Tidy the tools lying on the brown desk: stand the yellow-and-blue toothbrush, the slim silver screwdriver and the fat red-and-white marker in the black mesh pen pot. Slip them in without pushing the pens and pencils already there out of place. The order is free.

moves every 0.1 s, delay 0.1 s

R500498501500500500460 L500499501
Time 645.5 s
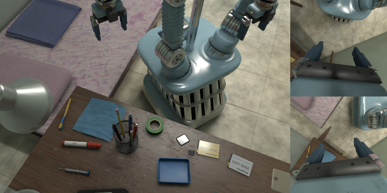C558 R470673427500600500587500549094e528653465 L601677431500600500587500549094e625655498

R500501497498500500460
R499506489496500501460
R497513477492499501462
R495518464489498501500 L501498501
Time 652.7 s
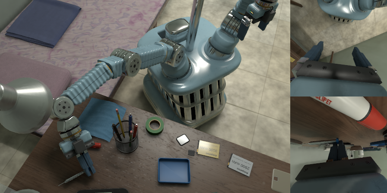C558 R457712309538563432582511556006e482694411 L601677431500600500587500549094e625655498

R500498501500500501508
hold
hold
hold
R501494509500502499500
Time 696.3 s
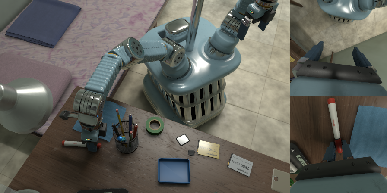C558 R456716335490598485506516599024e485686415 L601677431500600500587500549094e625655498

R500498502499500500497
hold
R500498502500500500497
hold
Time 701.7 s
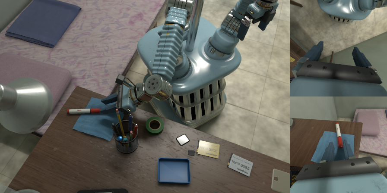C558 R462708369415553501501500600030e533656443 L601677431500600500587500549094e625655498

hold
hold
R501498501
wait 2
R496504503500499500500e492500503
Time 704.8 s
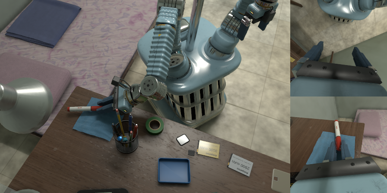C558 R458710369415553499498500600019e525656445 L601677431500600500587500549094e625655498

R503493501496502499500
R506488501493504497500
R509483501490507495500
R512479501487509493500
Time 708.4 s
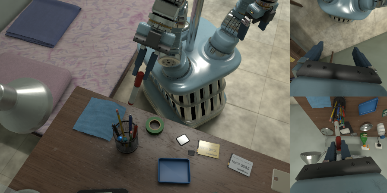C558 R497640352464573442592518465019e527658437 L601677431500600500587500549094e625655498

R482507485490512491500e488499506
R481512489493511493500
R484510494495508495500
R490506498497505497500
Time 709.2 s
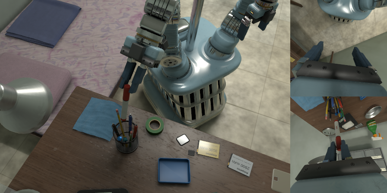C558 R489645345462569438585500448019e521657440 L601677431500600500587500549094e625655498

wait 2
R500506500501500499500
R500516498503500498500
R498530495506499496500
R496539493508499495500
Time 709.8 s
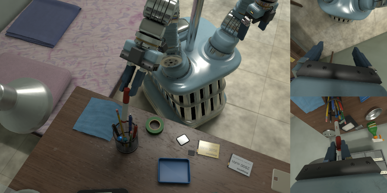C558 R489649345463571440585500448019e521657441 L601677431500600500587500549094e625655498

R495541493508500495500
R496538494507500496500
R497531495505500496500
R497527497505500497500
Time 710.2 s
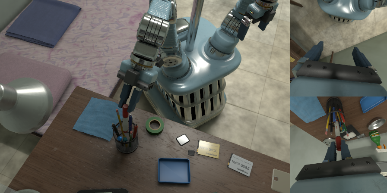C558 R487666341469580448585500448019e517658440 L601677431500600500587500549094e625655498

R497524498504500497500
R498524498503500498500
R498524499503500498500e490502502
R499523499503499498500e491502501
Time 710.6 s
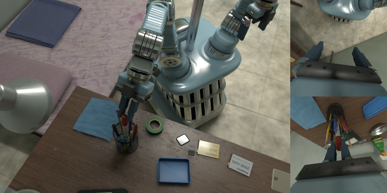C558 R486677340471583453585500448019e515658440 L601677431500600500587500549094e625655498

R498519500
R499515500501500499500
R500510500501500500500
R500508501501500500500
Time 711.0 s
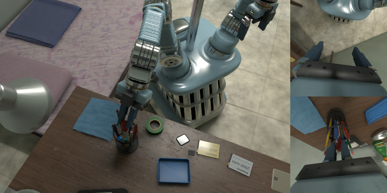C558 R485684339473585455586500448019e513659441 L601677431500600500587500549094e625655498

R500507501
R500506501
R500503501
hold
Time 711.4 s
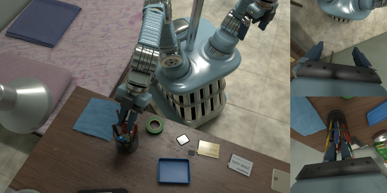C558 R485687339473585455586500448019e513659441 L601677431500600500587500549094e625655498

hold
R500498502
hold
hold
hold
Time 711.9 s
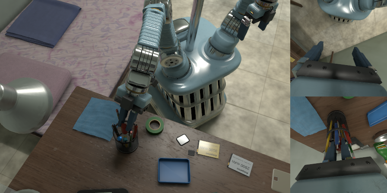C558 R485687339473585455586500448019e514659441 L601677431500600500587500549094e625655498

R501498502500500500504
hold
hold
hold
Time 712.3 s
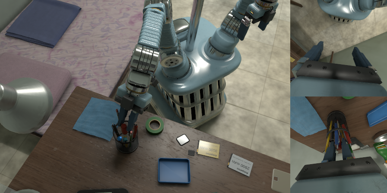C558 R485687339473585455586500448023e514658441 L601677431500600500587500549094e625655498

hold
R500498501e486503500
Re481505500
hold
hold
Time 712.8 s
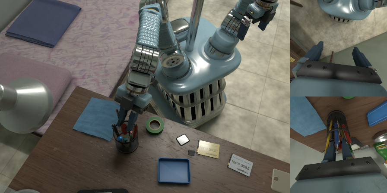C558 R485687339473585455586500448023e509660441 L601677431500600500587500549094e625655498

hold
hold
hold
Re493502499
hold
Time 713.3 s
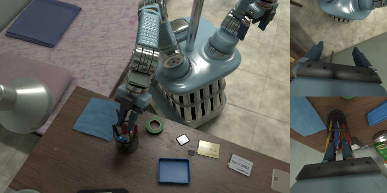C558 R485687339473585455586500448023e509660441 L601677431500600500587500549094e625655498

hold
hold
hold
hold
hold
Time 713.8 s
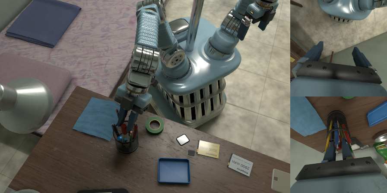C558 R485687339473585455586500448023e508660441 L601677431500600500587500549094e625655497

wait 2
R501499501
hold
R501497502
R501492503
R502485504
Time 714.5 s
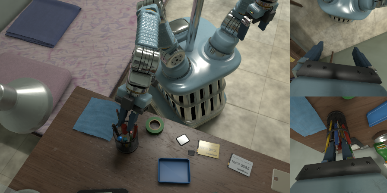C558 R485687339473585455586500448023e508660441 L601677431500600500587500549094e625655497

R503480505
R504472508e498501495
R506463511e500501493
R510454516e503502490
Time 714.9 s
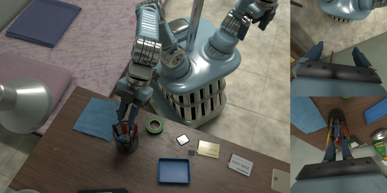C558 R486679341473585455586500448023e507661441 L601677431500600500587500549094e625655498

R513449521e505503488
R517444527e507502487
R519448530500500500500e508500490
R514465526
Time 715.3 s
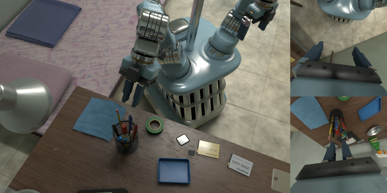C558 R491661348473585455586500449023e508661438 L601677431500600500587500549094e625655498

R511478519
R507486513
hold
hold
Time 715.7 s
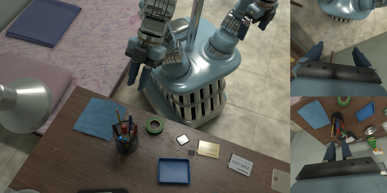C558 R494654355473585455586500448023e510661437 L601677431500600500587500549094e625655498

R501499501
hold
hold
hold
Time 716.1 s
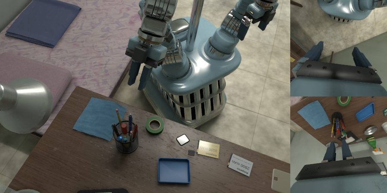C558 R495654355473585455586500448023e510661437 L601677431500600500587500549094e625655498

hold
hold
hold
hold
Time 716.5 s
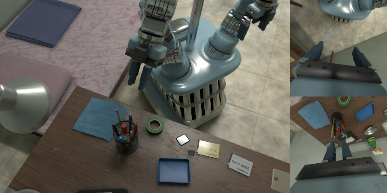C558 R495654355473585455586500448023e510661437 L601677431500600500587500549094e625655498

done
